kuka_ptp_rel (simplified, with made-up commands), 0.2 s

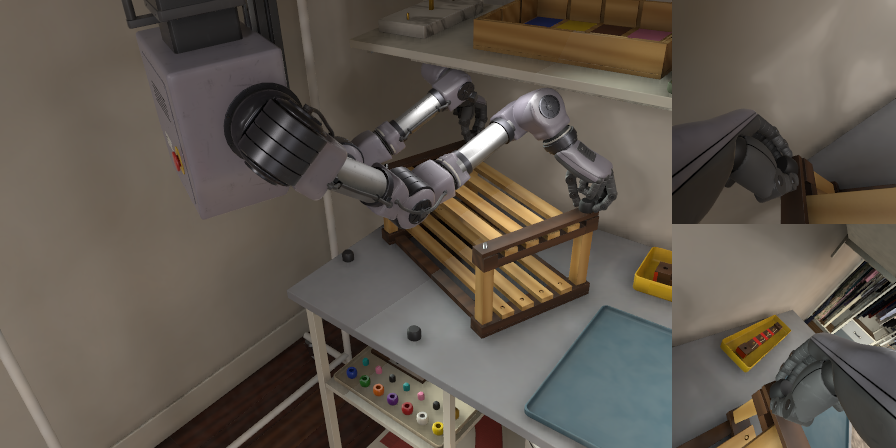R joints 42 -18 65 -45 -87 55, 655 -198 230, 0 0 -100, 62 -78 0, 20, tips 15 29 124, 22 64 125, 5 66 125, -12 43 56, -28 40 51. L joints 37 -14 79 -27 -82 21, 653 199 230, 0 0 -100, -94 -35 0, 20, tips 15 -29 124, 22 -63 125, 5 -65 125, -12 -43 56, -28 -40 51. Torso joints 689. Base. Camera -189 -1011 924, 29 79 -54, 91 -41 -11

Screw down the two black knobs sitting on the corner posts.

R: PTP_REL {A1 7.51, A2 0.25, A3 -14.74, A4 -1.88, A5 -8.49, A6 24.28}
R: GRIP(5.9)
L: PTP_REL {A1 -0.41, A2 4.83, A3 4.41, A4 18.17, A5 -1.84, A6 -21.03}
L: GRIP(5.7)
